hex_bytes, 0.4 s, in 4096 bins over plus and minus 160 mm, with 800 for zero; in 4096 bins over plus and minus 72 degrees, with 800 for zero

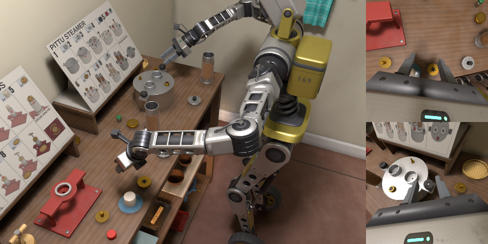R -77 897 1402, -78 58 -24, -29 0 96, 42. L -185 928 799, -36 86 35, 70 0 71, 58. Base. Camera 1051, 0 68 74, 100 -1 0

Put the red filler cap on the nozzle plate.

8008008008008008009D75E75917CC8F286F68078D800800800
